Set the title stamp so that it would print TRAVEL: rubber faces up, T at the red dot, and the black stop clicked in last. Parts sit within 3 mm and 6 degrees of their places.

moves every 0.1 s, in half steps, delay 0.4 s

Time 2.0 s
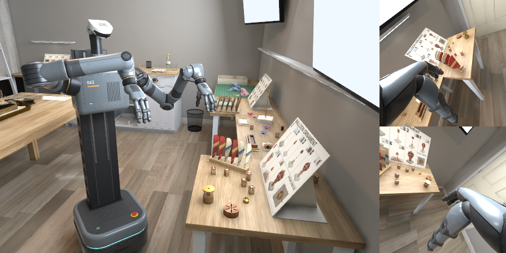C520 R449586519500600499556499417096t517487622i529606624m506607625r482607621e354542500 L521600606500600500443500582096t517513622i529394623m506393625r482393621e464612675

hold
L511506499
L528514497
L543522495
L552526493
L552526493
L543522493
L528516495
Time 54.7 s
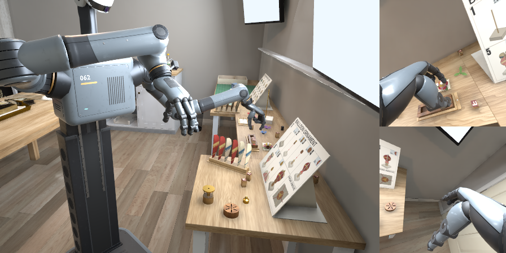C520 R494562427500600500569499428096t517487622i529606623m506607625r482607621e403518393 L594619584497599490400496494022t516480624i526427625m506456575r487460567e486595572

L488474391506506500500
L488476393507506498500
L486482392507506498500
L482490389509508496500
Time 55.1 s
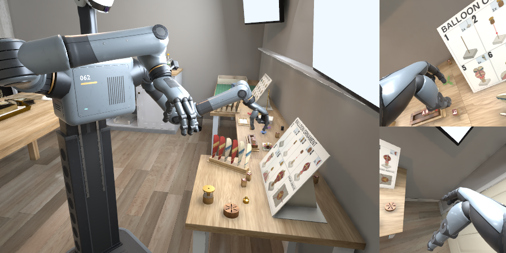C520 R494562427500600500569499428096t517487622i529606623m506607625r482607621e403518393 L591612561498600494400498498022t516480624i526427625m506456575r487460567e485598566

L480500391512510495500
L475514394514512495500
L471536403517514492500
L467556416519516491500
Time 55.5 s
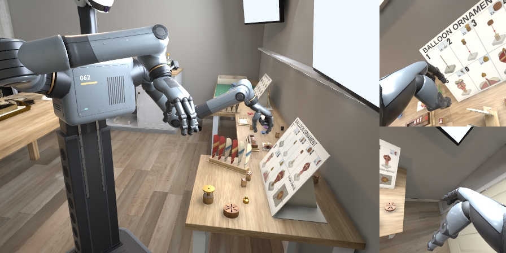C520 R494562427501600499569499428096t517487622i529606623m506607625r482607621e403518393 L588607535500600500400500502022t516480624i526427625m506456575r487460567e487601558

L464580442522518489500
L463594467522518489500
L466594487517516490500
L471584500513512491500
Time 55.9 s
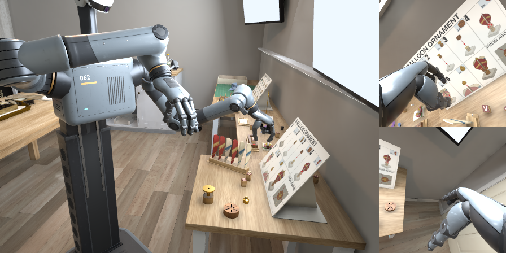C520 R494562427501600500569499428096t517487622i529606623m506607625r482607621e403518393 L583610516505599511401504511022t516480624i526427625m506456575r487460567e486603553

L479568509510508494500
L486548513505504497500
L493526511502502499500
hold
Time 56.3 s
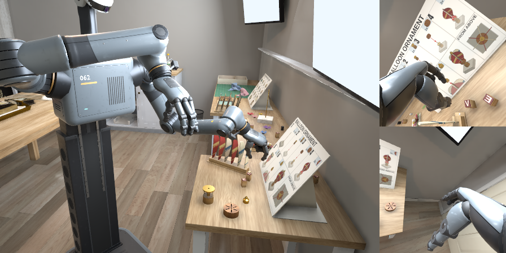C520 R494562427501600500569499428096t517487622i529606623m506607625r482607621e403518392 L575631507515595526404509525022t516480624i526427625m506456575r487460567e475607557

hold
hold
L498512501
L496526501500502500500
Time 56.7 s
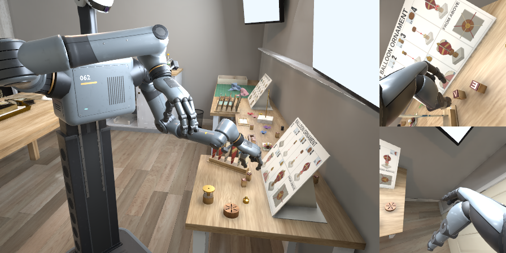C520 R494562427501600500569499428096t517487622i529606623m506607625r482607621e403518392 L573640510518594529405510528022t516480624i526427625m506456575r487460567e472607559

L494536500
L496536501498502499500
L498532501
L500524500
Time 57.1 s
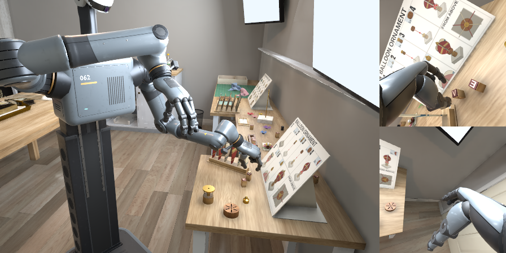C520 R494562427501600500569499428096t517487622i529606623m506607625r482607621e403518392 L573643510519594529405510529022t516480624i526427625m506456575r487460567e471608559

L500512500
hold
hold
Lt501495500i500504500
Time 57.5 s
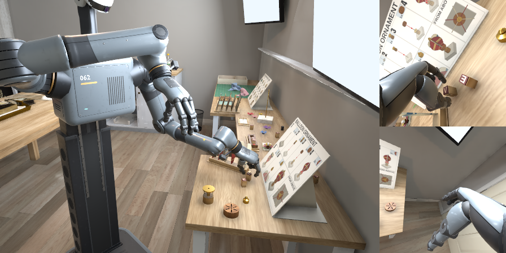C520 R494562427501600500569499428096t517487622i529606623m506607625r482607621e403518392 L572649510519594528405510530022t516480624i526427625m506456575r487460567e469608559

hold
Lt500495500
Lt500496500i500504500
Lt500496500
Lt500496500i500503500
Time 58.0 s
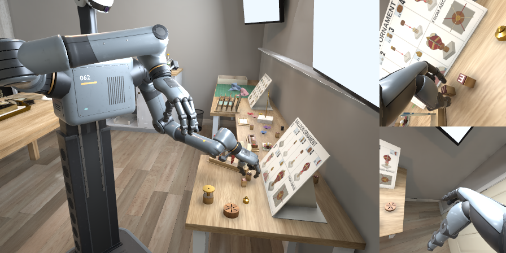C520 R494562427501600500569499428096t517487622i529606623m506607625r482607621e403518392 L572650510519594528405510530018t517477624i526430625m506456575r487460567e469608559

Lt500496500i500504500
Lt500496500
Lt500496500i500504500
Lt500495500i500504500
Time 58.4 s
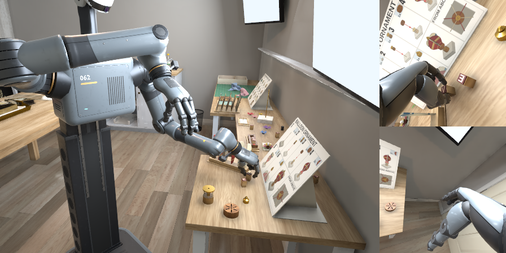C520 R494562427501600500569499428096t517487622i529606623m506607625r482607621e403518392 L572650510519594528405510530011t517473624i525434625m506456575r487460567e469608559

Lt500498499i500502499
Lt501493498i500506498m500500498r500500498
Lt501489496i499511496m500500497r500500497
Lt501488496i499511496m500500497
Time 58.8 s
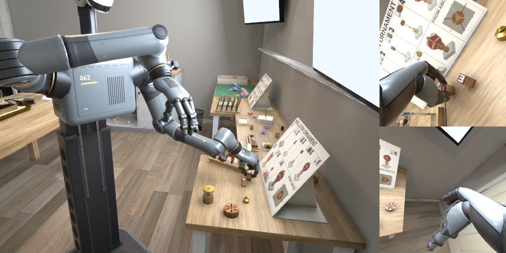C520 R494562427501600500569499428096t517487622i529606623m506607625r482607621e403518392 L572650510519594528405510530006t517469624i525437625m506456575r487460567e469608559

L500498500t502488496i499512496m500500497r500500497
L500494500t503489497m500500497r500500497
L500488500m500500497
L500482500m500500497r500500497
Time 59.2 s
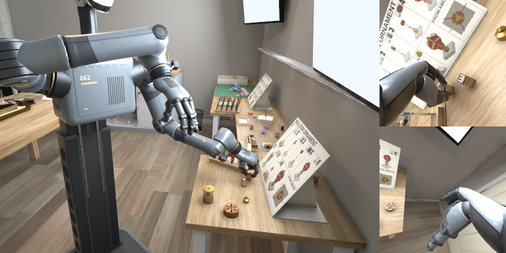C520 R494562427501600500569499428096t517487622i529606623m506607625r482607621e403518392 L572650510519594528405510530004t516468623i525438624m506456572r487460564e469608559

L500478500
L500478500m500500497r500499497
L500484500
Lm500500497r500499498
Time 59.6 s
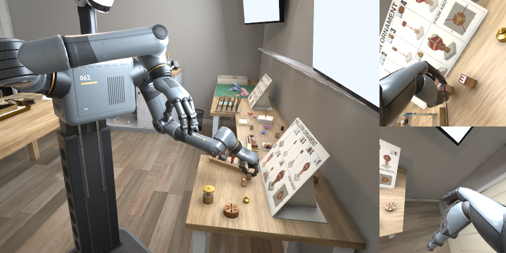C520 R494562427501600500569499428096t517487622i529606623m506607625r482607621e403518392 L572648510519594528405510530004t516468623i525438624m506456568r487460561e469608559

hold
hold
L511480491502498501500m500499499r500499499
L523456484502496501500e535494487
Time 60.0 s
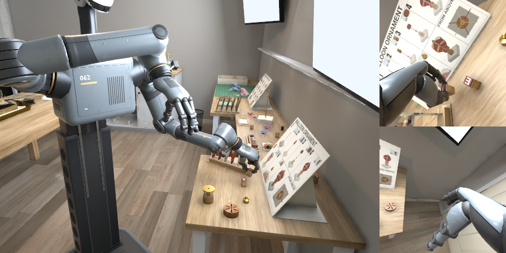C520 R494562427501600500569499428096t517487622i529606623m506607625r482607621e403518392 L572644510519594528405510530004t516468623i525438624m506456565r487459558e470608559

L536436489502494501500
L545426502504492501500
L550418516504492501500
L553414527504490501500
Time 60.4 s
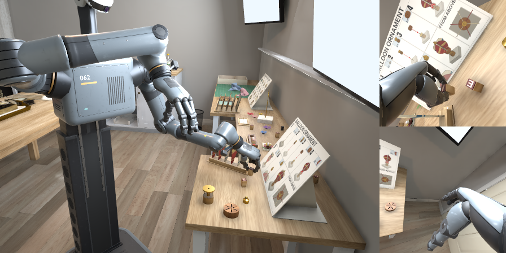C520 R494562427501600500569499428096t517487622i529606623m506607625r482607621e403518392 L574641509519594529405510529004t516468623i525438624m506455564r486458557e471608559

L553420541504490501500
L551428555504490501500
L545442572502490499500
L538456587501490496500
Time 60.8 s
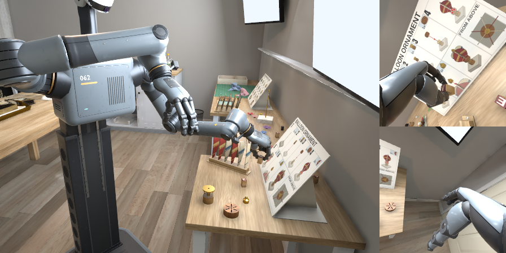C520 R494562427501600500569499428096t517487622i529606623m506607625r482607621e403518392 L583625510516593532403509524005t516468623i525438624m506455563r486457556e482605555

L531474598501490496500
L526486602501492498500
L519496605499494496500
L513506605499494496500e481492547
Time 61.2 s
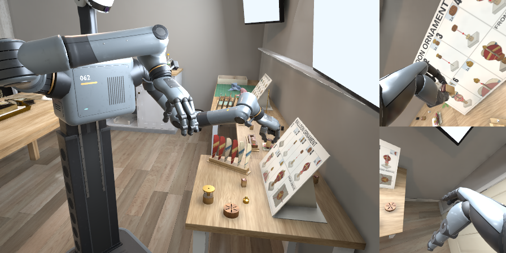C520 R494562427501600500569499428096t517487622i529606623m506607625r482607621e403518392 L595610526514593535402509515005t516468623i525438624m506455563r486457556e492599556

L510512606499492496500
L508516606497492495500
L507520605497494495500
L507522603497494497500
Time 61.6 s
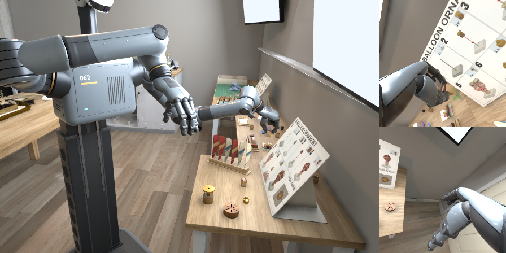C520 R494562427501600500569499428096t517487622i529606623m506607625r482607621e403518392 L599609546514593535401511510005t516468623i525438624m506455563r486457556e491597562

L505524603497492497500
L503528602497490497500t504488497
L502536600498490499500
L500540598496490499500
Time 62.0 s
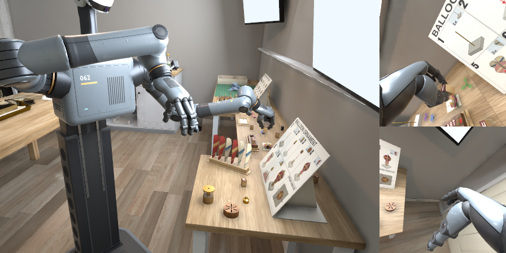C520 R494562427501600500569499428096t517487622i529606623m506607625r482607621e403518392 L601612568515593534401514505005t516468623i525438624m506455563r486457556e486596571

L497546595496488499500
L494550590496488499500
L491548580498490499500
L490544568498490499500
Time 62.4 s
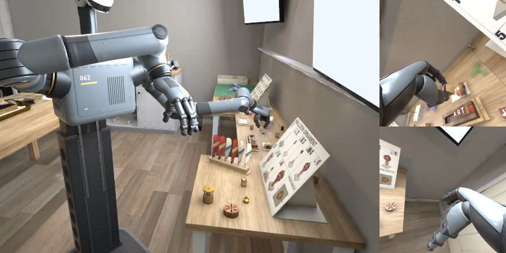C520 R494562427501600500569499428096t517487622i529606623m506607625r482607621e403518392 L602619590513594532401514498005t517468623i525438624m506455563r486457556e484594575

L490534551498492499500
L491526535
L493514519
hold
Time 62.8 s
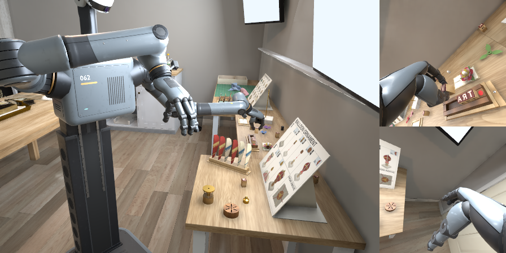C520 R494562427501600500569499428096t517487622i529606623m506607625r482607621e403518392 L600631611510595530402514488005t517468623i525438624m506455563r486457556e484592578

hold
hold
hold
L501500498499498502500
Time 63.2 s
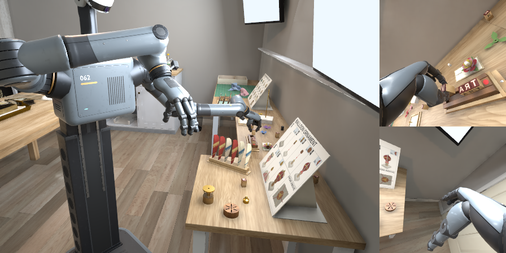C520 R494562427501600500569499428096t517487622i529606623m506607625r482607621e403518392 L599634616510595530402514487005t517468623i525438624m506455563r486457556e483592578

L501504498501494502500
L502508499501492504500
L501512496499492504500
L501510498
L498512499
L500512500
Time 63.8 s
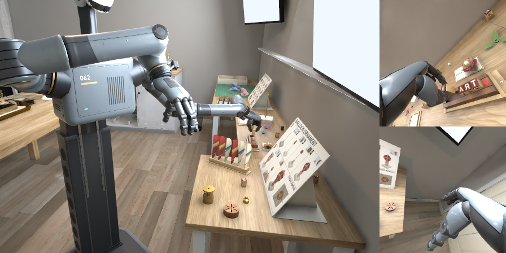C520 R494562427501600500569499428096t517487622i529606623m506607625r482607621e403518392 L599635615508595531402513484005t517468623i525438624m506455563r486457556e485592577

L500512500
L500510500
L501510498
L500510500
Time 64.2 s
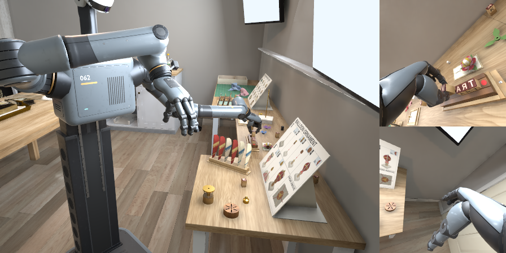C520 R494562427501600500569499428096t517487622i529606623m506607625r482607621e403518392 L599637615506595530402512481005t517468623i525438624m506455563r486457556e485592576

L500510500
L498510499
L498510499
L500510500
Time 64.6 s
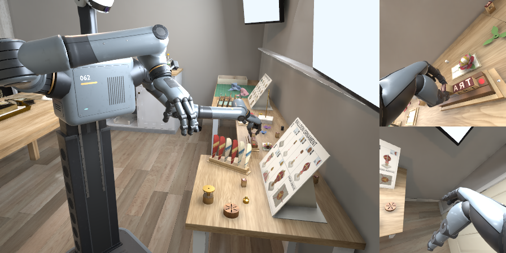C520 R494562427501600500569499428096t517487622i529606623m506607625r482607621e403518392 L599640615506595530402512481005t517468623i525438624m506455563r486457556e486593575

L500510500
L500510500
L500510500
L501506498
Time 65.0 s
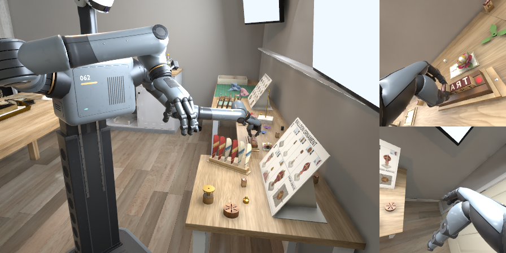C520 R494562427501600500569499428096t517487622i529606623m506607625r482607621e403518392 L599642615506595530402512481005t517468623i525438624m506455563r486457556e486593575

L499504496
L499504496
hold
hold
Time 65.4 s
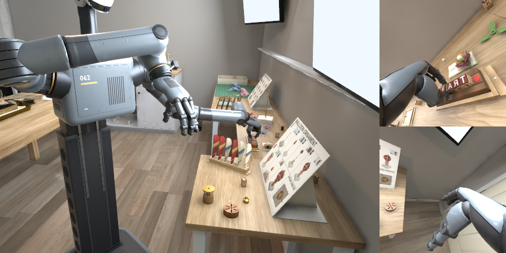C520 R494562427501600500569499428096t517487622i529606623m506607625r482607621e403518392 L599645615506595530402512481005t517468623i525438624m506455563r486457556e486593574

Lt501494498i499507498
Lt500499500i500501500
Lt500501500i500499500
Lt500502500i500499500
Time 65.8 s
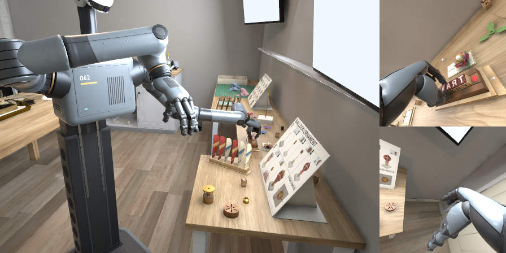C520 R494562427501600500569499428096t517487622i529606623m506607625r482607621e403518392 L599645615506595530402512481005t517468623i525438624m506455563r486457556e486593574

Lt501502500i500498500
Lt501503500i500498500
Lt501511500i501491500m500501504r500501503
Lt501515500m500500506r500502506
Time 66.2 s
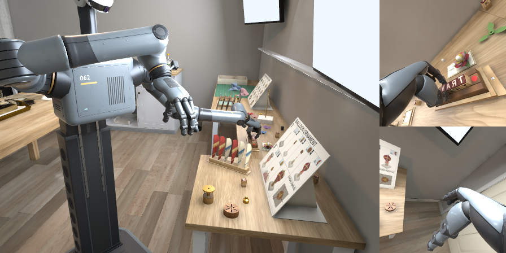C520 R494562427501600500569499428096t517487622i529606623m506607625r482607621e403518392 L599645614506595530402512481006t516468623i525436625m506455563r486457556e486593574

Lt501515500i500495500m500500506r500503507
Lt500508500m500500506r500501506
Lt500500501m500501505r500500504
Lt500497501m500501504
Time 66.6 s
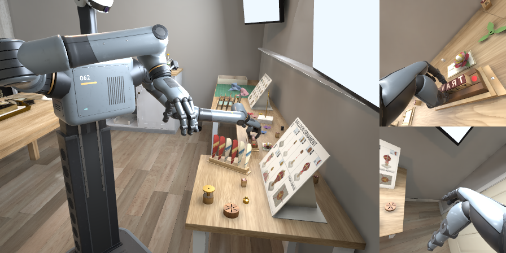C520 R494562427501600500569499428096t517487622i529606623m506607625r482607621e403518392 L599645614506595530402512481010t516471623i525433625m506455564r486458557e486593574

Li500499500r500500502
Lt500498500
L499492498500502500500
L496480491
